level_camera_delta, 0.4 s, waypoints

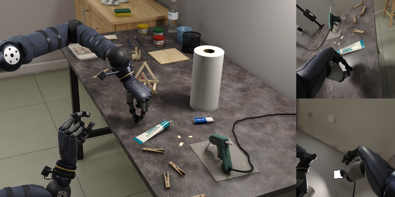R -168 650 1031, 66 -34 67, -42 -91 -5, 21, tips 15 29 124, 24 64 126, 6 65 125, -10 40 66, -22 39 60. L -24 759 1239, 0 100 0, -83 0 57, 3, tips 15 -33 124, 16 -58 125, 7 -45 62, -10 -43 56, -22 -42 51. Camera 789, 1 49 87, 100 -2 0

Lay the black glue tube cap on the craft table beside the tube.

R500500500500500500499t500500500i500500500m500500499r500500500l501500500 L500507500500500500497t500493498i501507498m500500501r500500500l500500500
